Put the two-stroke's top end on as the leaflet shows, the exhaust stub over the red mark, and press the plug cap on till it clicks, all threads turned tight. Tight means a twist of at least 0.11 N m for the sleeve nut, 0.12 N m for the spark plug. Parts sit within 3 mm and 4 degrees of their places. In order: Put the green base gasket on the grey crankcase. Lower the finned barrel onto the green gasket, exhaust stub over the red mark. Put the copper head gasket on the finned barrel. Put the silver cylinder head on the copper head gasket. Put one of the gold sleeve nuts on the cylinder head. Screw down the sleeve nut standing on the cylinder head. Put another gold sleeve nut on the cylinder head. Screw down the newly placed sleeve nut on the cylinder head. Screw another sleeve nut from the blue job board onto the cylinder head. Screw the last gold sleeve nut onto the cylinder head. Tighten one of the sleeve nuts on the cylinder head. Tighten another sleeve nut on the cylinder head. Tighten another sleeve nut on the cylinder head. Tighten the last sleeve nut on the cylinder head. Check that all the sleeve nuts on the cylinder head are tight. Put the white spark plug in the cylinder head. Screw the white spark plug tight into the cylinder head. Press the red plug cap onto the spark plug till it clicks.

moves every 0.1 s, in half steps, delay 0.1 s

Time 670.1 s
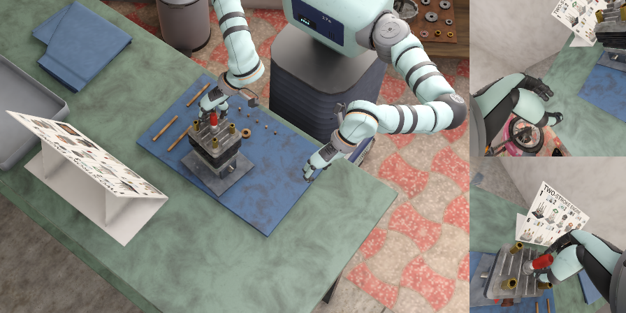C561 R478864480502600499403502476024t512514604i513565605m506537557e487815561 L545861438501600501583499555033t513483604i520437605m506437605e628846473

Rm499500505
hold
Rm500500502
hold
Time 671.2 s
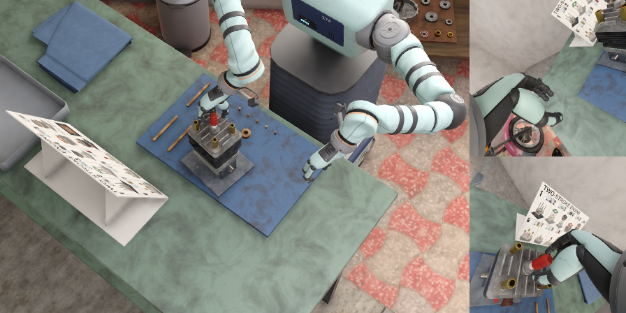C561 R478862480502600500403502476026t512512604i512566605m505537562e488814562 L545861438501600501583499555033t513483604i520437605m506437605e628846473

R498442508498500500500
R490448532492496498500
R480458558486490494500
R470476582482488492500
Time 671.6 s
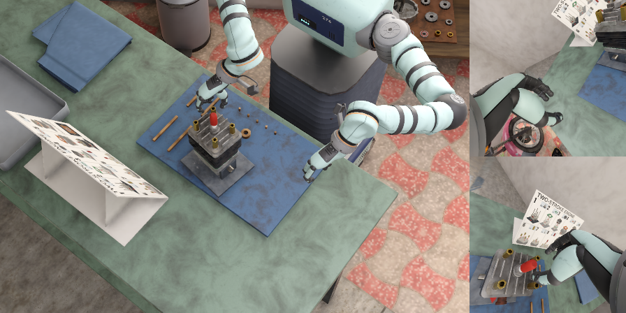C561 R477852483503600497403502475026t512512604i513566605m505537562e487809566 L545862438500600501583499555033t513483604i520437605m506437605e628846473

R465494596480486492500
R463500600478484490500
R465502600478484490500
R467504600480484490500
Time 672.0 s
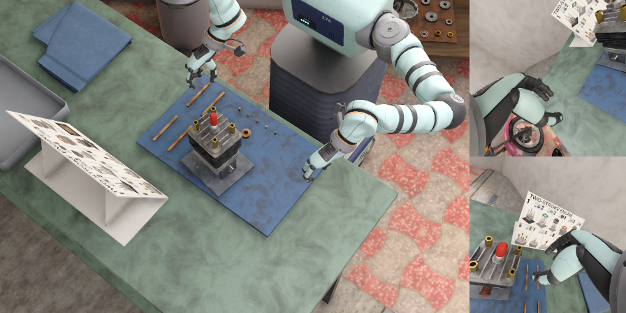C561 R470850502510598482407503464026t512512604i513566605m505537562e468805591 L544861438500600501583499555033t513483604i520437605m506437605e628846473

R465504598480484490500
R465502596480484490500
R467502594480486490500
R472502582482488492500
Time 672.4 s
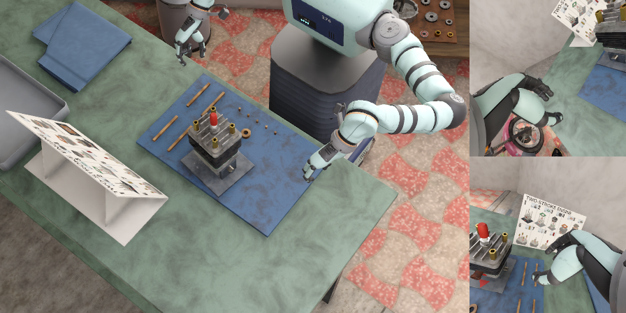C561 R462851525521592466413502451026t512512604i513566605m505537562e452817627 L545861438500600501583499555033t513483604i520437605m506437605e628846473

R476502564488490494500
R484502544492492496500
R492500528494494496500
R496498514
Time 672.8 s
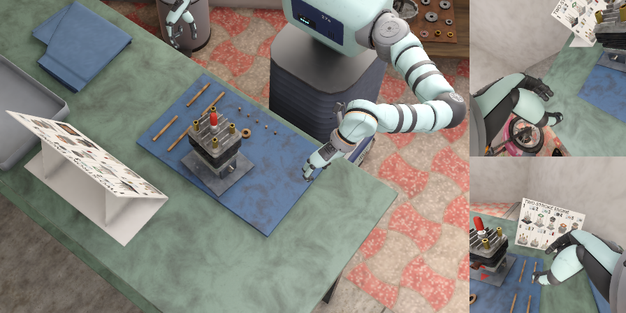C561 R458851536527587459416500445026t512512604i513566605m505537562e451825640 L544861438501600501583499555033t513483604i520437605m506437605e628846473

hold
hold
hold
hold
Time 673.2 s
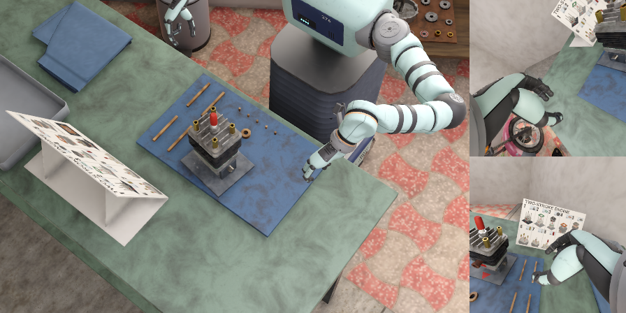C561 R458851538529586458417500444026t512512604i513566605m505537562e451827642 L544861438501600501583499555033t513483604i520437605m506437605e628846473

hold
R502498502
hold
hold
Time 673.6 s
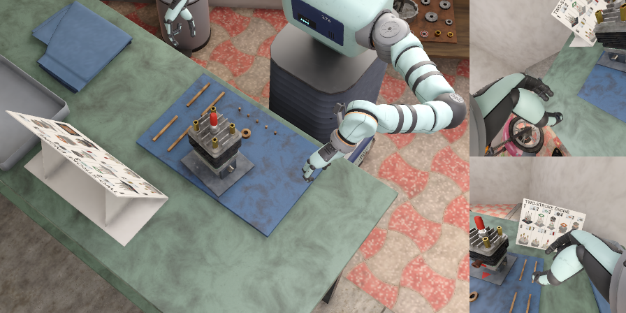C561 R458851538529586458417500444026t512512604i513566605m505537562e451827642 L544861438501600501583499555033t513483604i520437605m506437605e628846473

R502496502
hold
hold
hold
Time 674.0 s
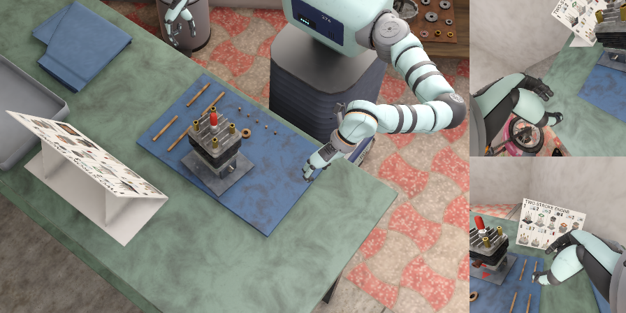C561 R458851538529586458417500444026t512512604i513566605m505537562e451827642 L544861438501600501583499555033t513483604i520437605m506437605e628846473

done
